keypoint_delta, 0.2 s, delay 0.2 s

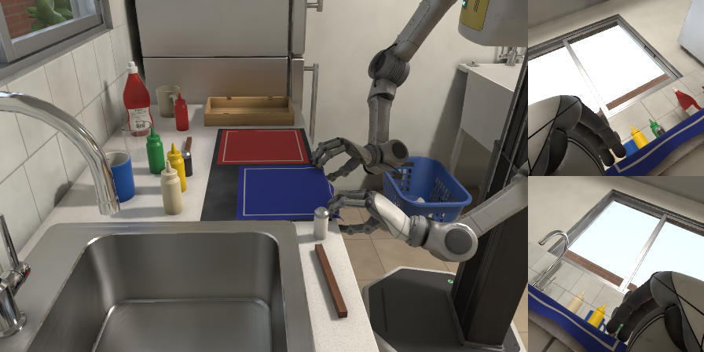R 156 496 949, -82 47 -32, -44 -88 -17, 36, tips 14 23 134, 25 76 136, 6 75 136, -11 76 131. L 161 496 734, -84 47 28, 45 88 -15, 35, tips 14 -24 134, 24 -75 135, 6 -75 135, -11 -76 131. Base. Camera 1400, 0 47 88, 100 0 0

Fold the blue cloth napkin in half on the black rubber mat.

R503495499494489497505512502t501506501i500492500m500493500r500493500 L502496501494489502505510499t501494500i500507500m500507500r500507500 B500500500
